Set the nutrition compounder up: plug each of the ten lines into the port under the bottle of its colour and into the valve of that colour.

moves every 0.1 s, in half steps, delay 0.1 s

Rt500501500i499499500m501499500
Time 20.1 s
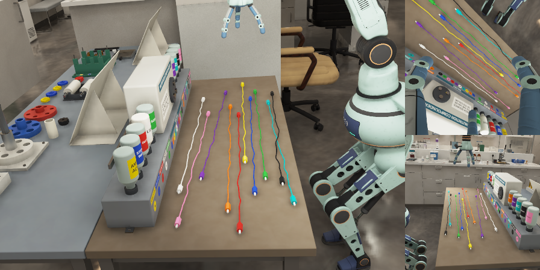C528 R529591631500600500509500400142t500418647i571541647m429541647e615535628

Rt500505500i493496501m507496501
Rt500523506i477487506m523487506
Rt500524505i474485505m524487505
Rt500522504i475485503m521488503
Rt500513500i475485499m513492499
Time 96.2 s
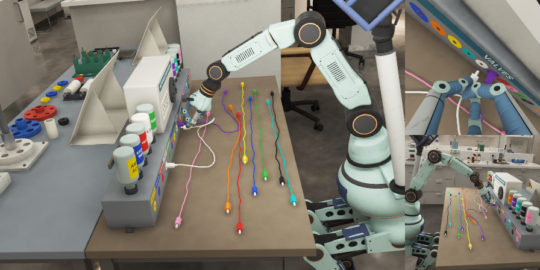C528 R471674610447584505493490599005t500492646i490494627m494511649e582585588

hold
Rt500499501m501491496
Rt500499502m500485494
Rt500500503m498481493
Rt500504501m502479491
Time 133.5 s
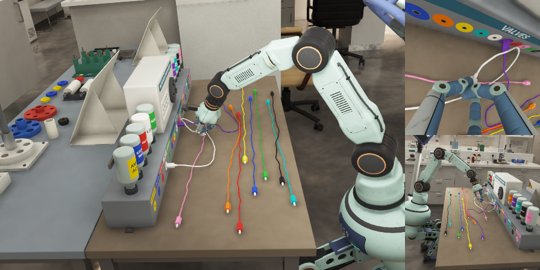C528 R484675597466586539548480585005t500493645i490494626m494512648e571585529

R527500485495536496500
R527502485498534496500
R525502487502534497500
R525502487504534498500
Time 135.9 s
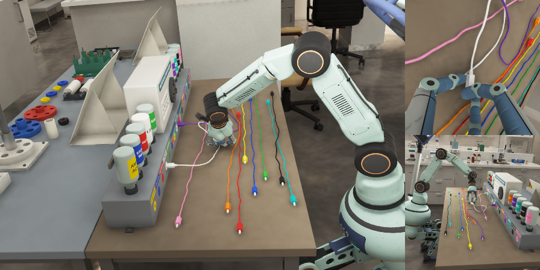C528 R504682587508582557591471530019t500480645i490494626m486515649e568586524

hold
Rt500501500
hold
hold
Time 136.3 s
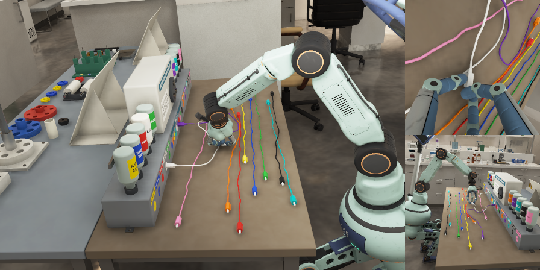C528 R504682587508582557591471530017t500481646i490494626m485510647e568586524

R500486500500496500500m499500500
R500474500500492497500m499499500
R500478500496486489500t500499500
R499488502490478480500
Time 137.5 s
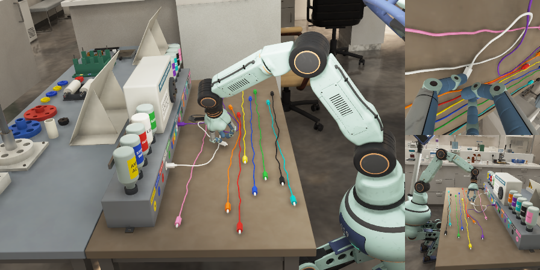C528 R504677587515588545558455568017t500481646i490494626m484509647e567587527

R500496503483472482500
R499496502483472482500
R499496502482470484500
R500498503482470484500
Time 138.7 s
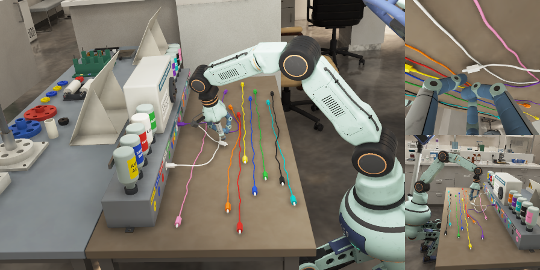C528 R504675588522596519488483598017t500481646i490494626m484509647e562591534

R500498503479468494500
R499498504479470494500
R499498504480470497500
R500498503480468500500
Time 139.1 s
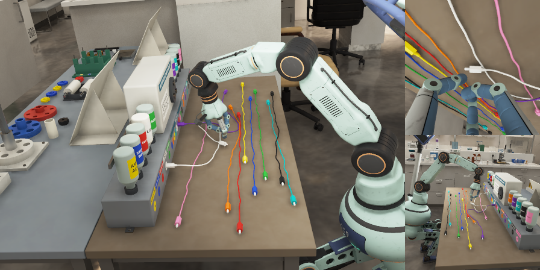C528 R504675588523597510465499594017t500481646i490494626m484509647e561593537

R500498503480468500500
R498498503480470500500
R498498503479470501500
R500498503480468503500
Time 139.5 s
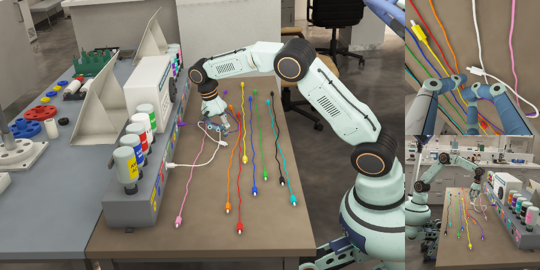C528 R504674589522598500444513582017t500481646i490494626m484509647e560595541

R500498503480468503500
R499500504480468503500
R499500504481470505500
R500498503481470508500
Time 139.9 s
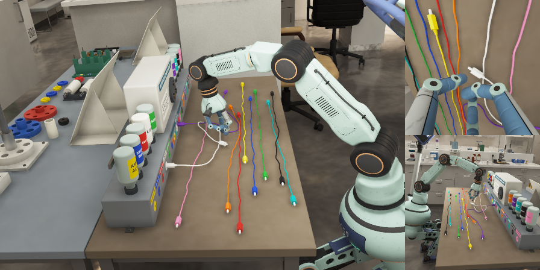C528 R503674589521597491428521566017t500481646i490494626m484509647e559597544

R500498503481470508500
R500500503480468507500
R500500503481468508500
R499498504481470511500
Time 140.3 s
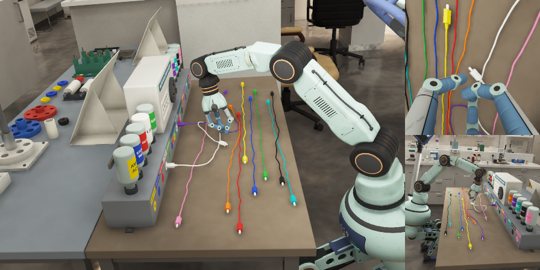C528 R503673589518596480412525541017t500481646i490494626m484509647e558599548

R499498504481470511500
R499500504481470511500
R500500503483470512500
R500498503483470512500
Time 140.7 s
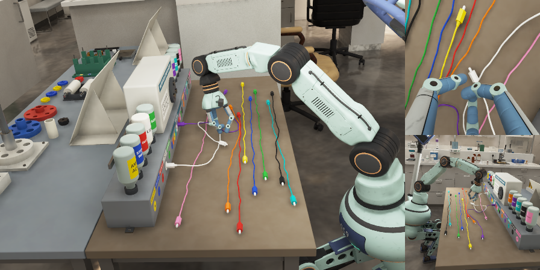C528 R503673590516595472404522519017t500481646i490494626m484509647e558601552

R500498503482470514500
R499500504482472517500
R499500504483472515500
R499500504482470517500
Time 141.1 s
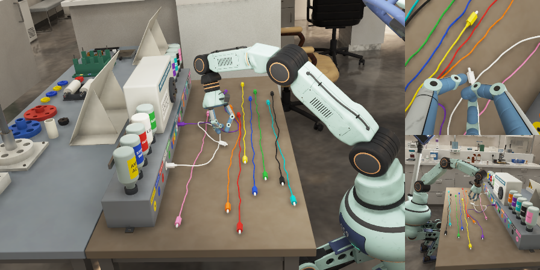C528 R503673590514592463401513494017t500481646i490494626m484509647e557603555

R499500504484472518500
R502500504485472519500
R500498503485472519500
R499498504484472521500
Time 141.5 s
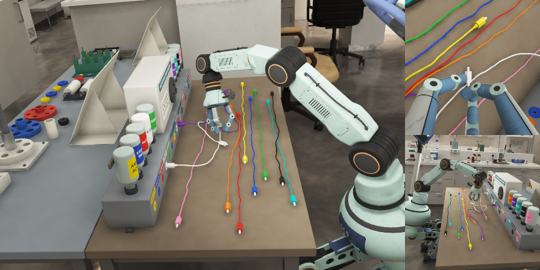C528 R503672591510588454405496470017t500481646i490494626m484509647e557605559

R498500506484472521500
R498502506485474519500
R498510506489482514500
R498520506490488510500
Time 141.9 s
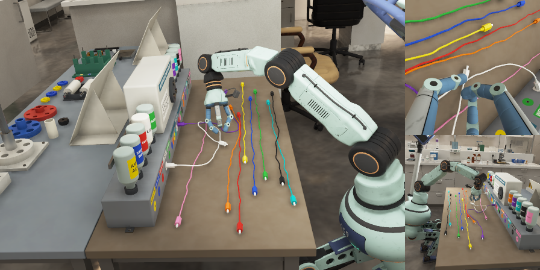C528 R502672592508584446415478453017t500481646i490494626m484509647e557609563

R499514504
R500506503499498502500
R500500500
hold
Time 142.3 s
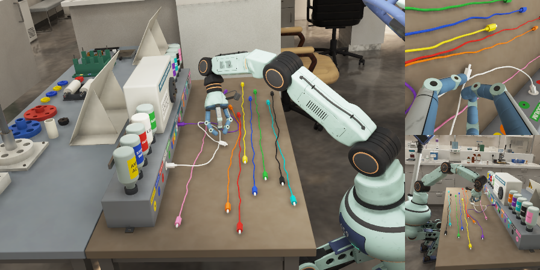C528 R502675593507582443419471449017t500481646i490494626m484509647e556611565

R500502497
R503506487500494500500
R505514476500490500500
R504526478500488500500
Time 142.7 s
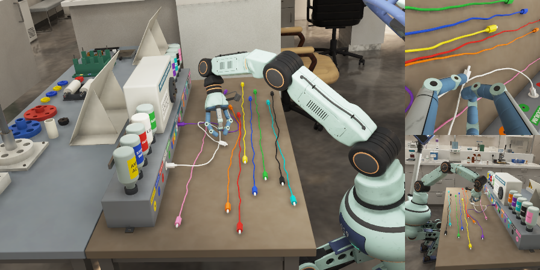C528 R503676591508582443420471447017t500481646i490494626m484509647e556611565

R504532485500490500500
R502528491498494499500
R500520497
R500510500
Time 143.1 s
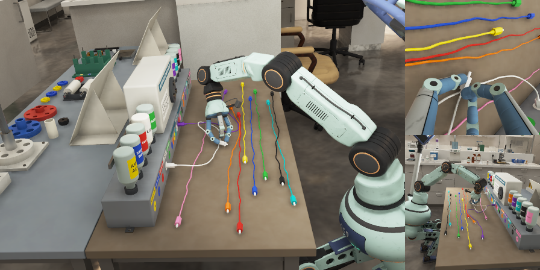C528 R503682588512581443423471442017t500481646i490494626m484509647e555611563

R502504501
hold
hold
hold
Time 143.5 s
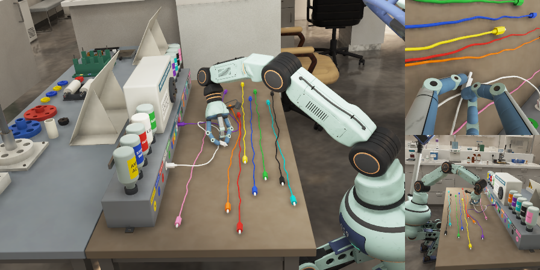C528 R503683588512582443423471442017t500481646i490494626m484509647e554611563

Rt500510500m508495500
Rt500511500m511494498
Rt500510500m512493498
Rt500513498m514490495
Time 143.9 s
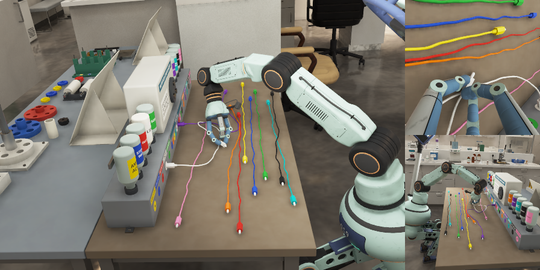C528 R503682588512582443423471442009t500487647i490494626m490508647e554611563

Rt500517495m514487493
Rt500520492
Rt500519490
Rt500516489
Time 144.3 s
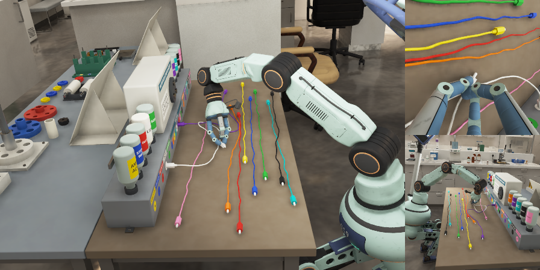C528 R503682588512582443423471442005t500493648i490494627m491511650e554611563

Rt500512489
hold
hold
hold
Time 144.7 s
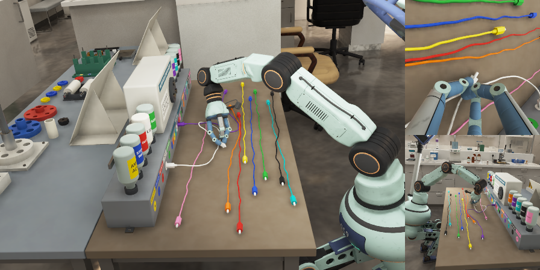C528 R503683588512582443423471442005t500493645i490494626m494512649e554611563

hold
hold
hold
R500486500503500502500
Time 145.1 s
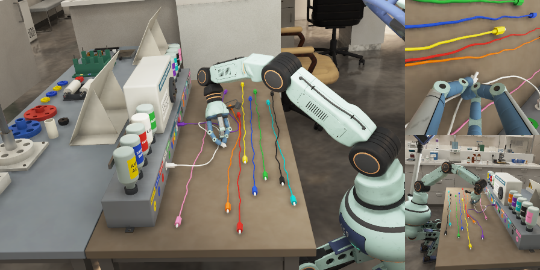C528 R503683588512582443423471443005t500493645i490494626m494512649e554611563

R500472500505502504500
R500464500509514502500
R499464502512526497500
R495468504514532495500
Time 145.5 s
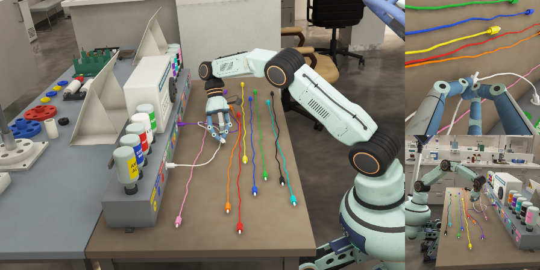C528 R503677588507584447420473447005t500493645i490494626m495512649e557607561

R492474507514534495500
R490478510512536497500
R489482514511536496500
R488488516511536496500
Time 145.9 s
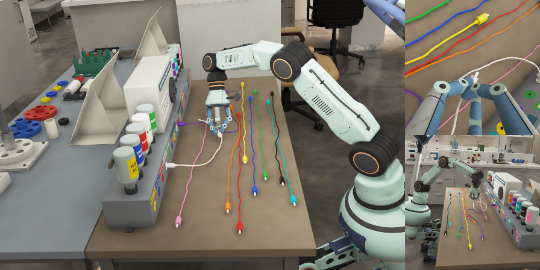C528 R502672590499589454409480464005t500493645i490494626m495512649e560601556

R486492515510536497500
R486492512508538496500
R487494513507536498500
R487496513505536496500
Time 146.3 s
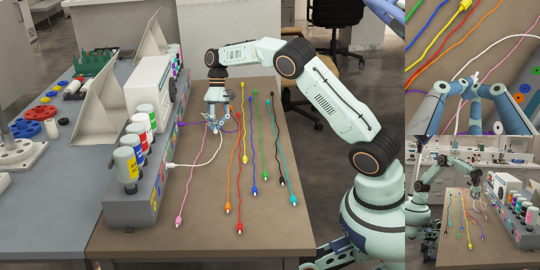C528 R498670593489592463401485493005t500493645i490494626m495512649e563598554

R487496513504538498500
R485496513504538498500
R487496513504538498500
R487498513503538500500
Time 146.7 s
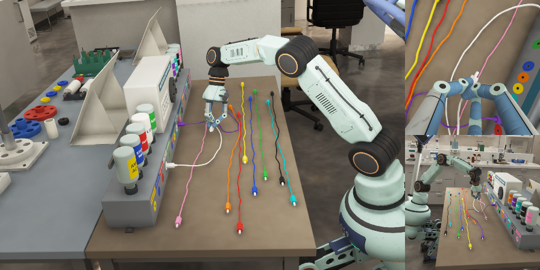C528 R495669597481593470403487520005t500493645i490494626m495512649e564596553

R487500513503538500500
R487498513500538500500
R487498513500538500500
R489500511500538500500
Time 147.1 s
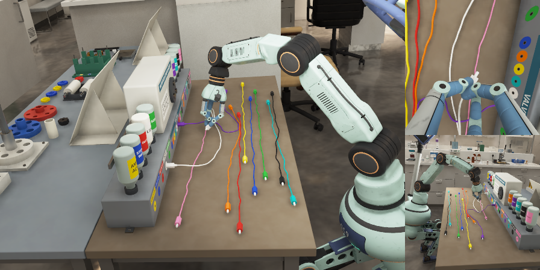C528 R492669600474594477412487546005t500493645i490494626m495512649e565594551

R486500512499538502500
R486500512499536502500
R487500513498538503500
R486500512498538503500
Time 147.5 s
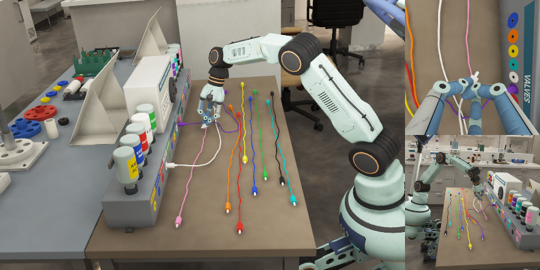C528 R489669603468593484429487569005t500493645i490494626m495512649e566593550

R486498512498538503500
R483500512496538505500
R483502512496538505500
R483504512495536506500
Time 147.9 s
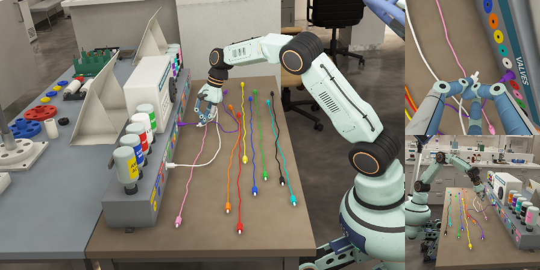C528 R485669605462592492452488587005t500493645i490494626m495512649e566592548

R480502513495536506500
R479504511494538508500
R477506510492538507500
R473510509492536507500
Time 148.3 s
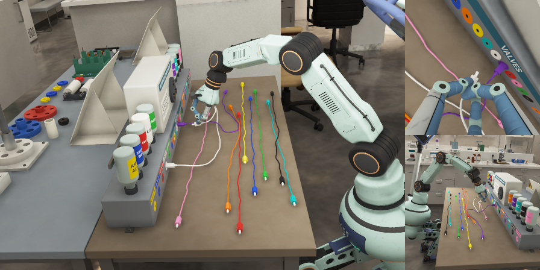C528 R482669608457590498475490596005t500493645i490494626m495512649e566592548

R468514508491534508500
R464516505494524508500
R465516503496510505500
R476512502
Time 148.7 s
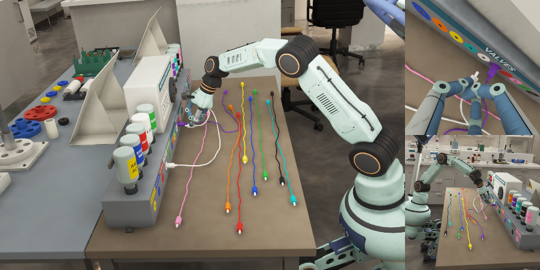C528 R474672610453588504499495600005t500493645i490494626m495512649e563594548

hold
R500500500502500501500
R500500500
hold
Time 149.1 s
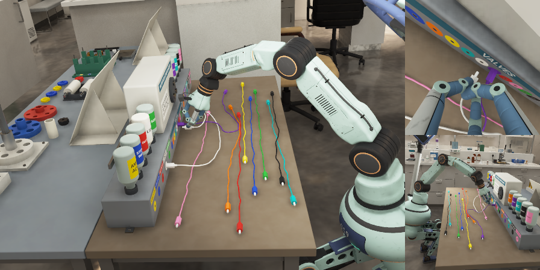C528 R472674610452588504500496600005t500493645i490494626m495512649e562596549

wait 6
R497500500
R493500500
R491500498
R491502498
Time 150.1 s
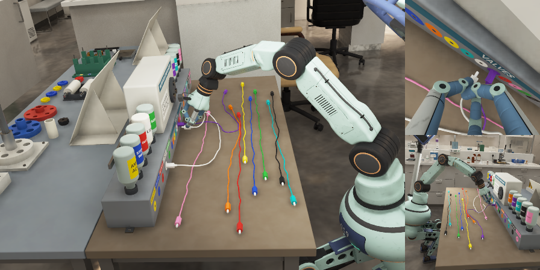C528 R471674610452588504500495600005t500493645i490494626m495512649e561597550

R491502498
R488500499
R488498499
R491500498
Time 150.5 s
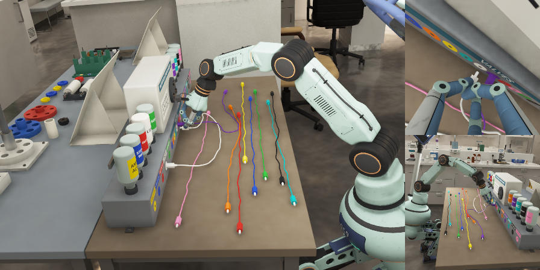C528 R469674610452588504500495600005t500493645i490494626m495512649e560598550

R491500498
R490500500
R492502501501500506500
R497504500502500514500
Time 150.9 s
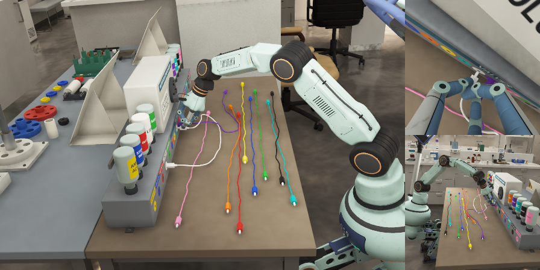C528 R467674610452588504500495600005t500493645i490494626m495512649e559599550

R499502502500494510500
R496498505499486494500
R493496502499492482500
R492496497499508479500
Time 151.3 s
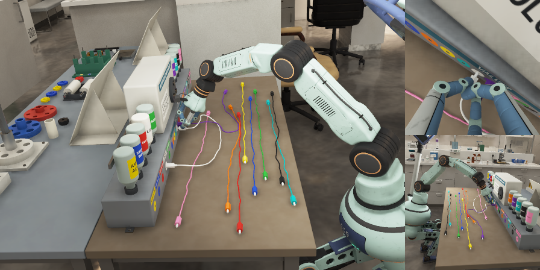C528 R466674610447585502497495600005t500493645i490494626m495512649e559599551

R494498495500518490500
R496502495501520506500
R500502497502510514500
R499504502502494514500
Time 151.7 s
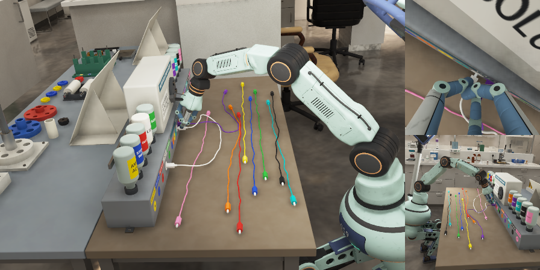C528 R465674610455589505504496600005t500493645i490494626m495512649e558600551

R495502504501488506500
R492500504500494497500
R492500501499498494500
R492498501499500494500
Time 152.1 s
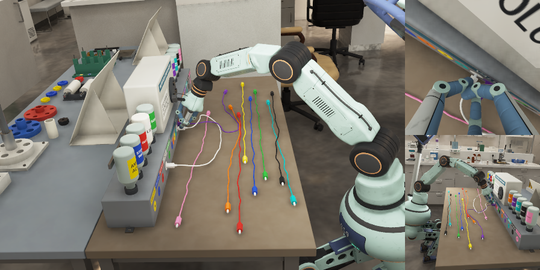C528 R465674610451587504500495600005t500493645i490494626m495512649e558600551

R492500501
R494502501500500503500
R497504500
R500504500
